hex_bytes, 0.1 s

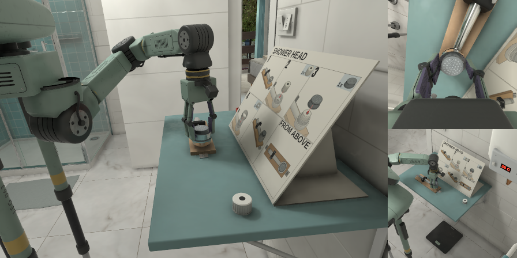R 4 266 636, 0 100 0, 90 0 44, 56. Camera 327, -2 38 92, 100 6 0

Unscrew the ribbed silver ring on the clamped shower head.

8018018007FF8025449BD
